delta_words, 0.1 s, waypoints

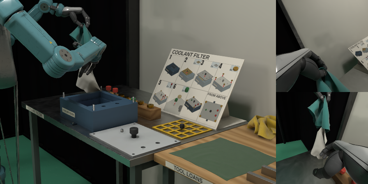R -259 358 1824, -51 83 24, 31 -8 95, 47, tips 15 16 124, 21 78 125, 4 78 125. L -263 150 1983, 56 82 -12, -77 46 -44, 0, tips 12 -39 124, 22 -51 124, 4 -54 124. Base. Camera 511, 0 24 97, 100 0 0

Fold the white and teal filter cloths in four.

R left 7 up 31 near 9 tipaway 6 cw 8 tipleft 12 open 5t500497500i500502500m500503500 L left 32 down 6 near 16 tipleft 1t505483494i499506498m500503498 B500500500
